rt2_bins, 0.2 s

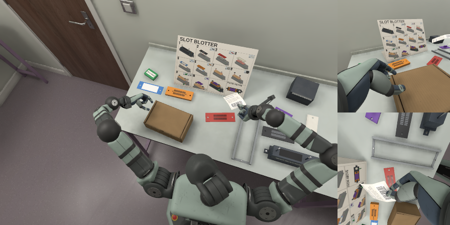R 497 -95 176, 67 62 -41, -37 -21 -91, 0, tips 13 34 104, 14 43 105, 6 38 54, -8 35 49. L 456 360 140, -15 -71 -69, -98 18 3, 21, tips 12 -16 105, 12 -62 106, 6 -36 62, -8 -33 55. Base. Camera -6 47 1184, 38 18 -91, 20 -97 -11

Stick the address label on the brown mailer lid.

0 118 164 127 128 130 151 255 128 128 128 128 128 128 128 128 128 128 128 128 128 128 128 128 128 128 188 128 128 128 128 128 128 128 128 128 128 128 128 128 128 128
